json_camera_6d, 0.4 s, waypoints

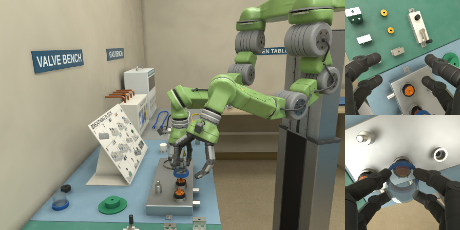R 31 185 989, 3 97 25, 39 -24 89, 29, tips 19 -22 146, 18 23 146, -18 23 146, -18 -24 146. L 46 156 784, -40 92 0, -85 -37 36, 61, tips 18 39 147, 18 -38 147, -18 -38 147, -18 38 147. Base. Camera 1407, -3 -97 -25
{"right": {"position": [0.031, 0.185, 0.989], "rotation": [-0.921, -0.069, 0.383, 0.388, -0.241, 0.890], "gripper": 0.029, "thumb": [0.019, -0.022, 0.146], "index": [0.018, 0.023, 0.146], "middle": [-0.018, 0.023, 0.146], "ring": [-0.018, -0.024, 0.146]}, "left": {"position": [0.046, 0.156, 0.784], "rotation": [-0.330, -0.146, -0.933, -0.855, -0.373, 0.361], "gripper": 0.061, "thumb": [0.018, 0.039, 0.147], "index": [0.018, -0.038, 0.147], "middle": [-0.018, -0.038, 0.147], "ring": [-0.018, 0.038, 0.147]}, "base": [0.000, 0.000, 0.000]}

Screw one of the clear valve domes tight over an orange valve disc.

{"right": {"position": [0.029, 0.193, 0.992], "rotation": [-0.921, -0.070, 0.384, 0.389, -0.241, 0.889], "gripper": 0.013, "thumb": [0.018, -0.014, 0.143], "index": [0.018, 0.010, 0.142], "middle": [-0.018, 0.010, 0.142], "ring": [-0.018, -0.010, 0.142]}, "left": {"position": [0.046, 0.157, 0.783], "rotation": [-0.339, -0.147, -0.929, -0.850, -0.376, 0.369], "gripper": 0.062, "thumb": [0.018, 0.039, 0.147], "index": [0.018, -0.039, 0.147], "middle": [-0.018, -0.038, 0.147], "ring": [-0.018, 0.039, 0.147]}, "base": [0.000, 0.000, 0.000]}
